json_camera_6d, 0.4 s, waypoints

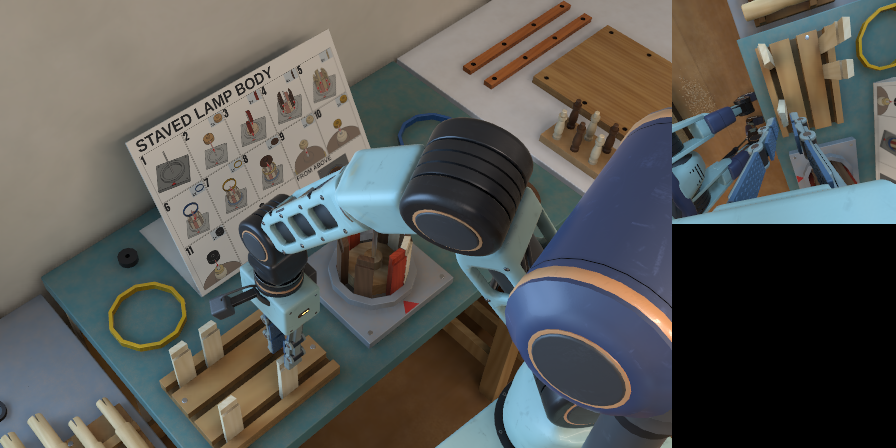R -75 180 1235, -1 62 79, -66 -59 46, 24. Base. Camera 2028, 1 -62 -78
{"arm": {"position": [-0.075, 0.180, 1.235], "rotation": [-0.748, 0.518, -0.416, -0.664, -0.593, 0.455], "gripper": 0.024}, "base": [0.000, 0.000, 0.000]}

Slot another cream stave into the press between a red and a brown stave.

{"arm": {"position": [-0.075, 0.190, 1.248], "rotation": [-0.747, 0.518, -0.416, -0.664, -0.594, 0.454], "gripper": 0.024}, "base": [0.000, 0.000, 0.000]}
